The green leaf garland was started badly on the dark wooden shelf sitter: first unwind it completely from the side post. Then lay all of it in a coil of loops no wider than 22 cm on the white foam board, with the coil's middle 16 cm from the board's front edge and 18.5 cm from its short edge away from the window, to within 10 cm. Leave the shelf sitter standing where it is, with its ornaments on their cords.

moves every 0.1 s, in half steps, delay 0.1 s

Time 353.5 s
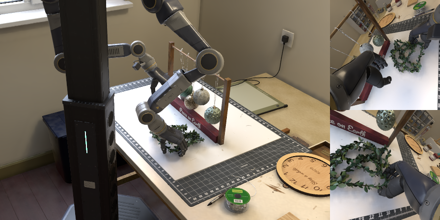C531 R515751592498599511599500514042t515518625i521574626m504575625r488575622l473577609e545651588 L503719642499600493403500526035t515478624i521429626m504428625r488428622l473426609e403679648

Rt500502500i500500499m500499500r499500500l499500500
Rr500502500l500501500
Ri500502500
hold
hold
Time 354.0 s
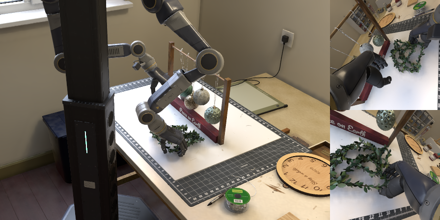C531 R515751592498599511599500514039t515520624i521574625m504574625r488575622l473576609e545651588 L503719642499600493403500526035t515478624i521429626m504428625r488428622l473426609e403679648

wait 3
Rt500501500i500501501r500495500l500495500
Rt500506499i500498500m500498499r500494500
Rt500503500i500498500m500497500r500498500l500498500
Rt500504500m500499500r500497500l500498500
Rt500510498i500494499m500497499l500498500
Rt501518496i499490499m500495499r500497500l500497500
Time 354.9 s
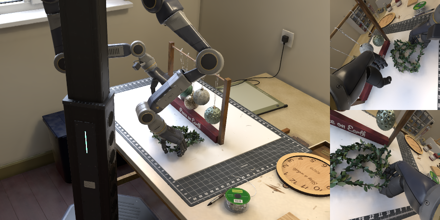C531 R515751592498599511599500514034t515523624i521573625m504572625r488571622l473572609e545651588 L503719642499600493403500526035t515478624i521429626m504428625r488428622l473426609e403679648

Rt501517496r500497500l500497500
Rt501508498m500496500r500497500l500497500
Rt500500501m500497500r500495500l500496500
Rt499495502l500496500
Rt499494502i501501500r500497500l500496500
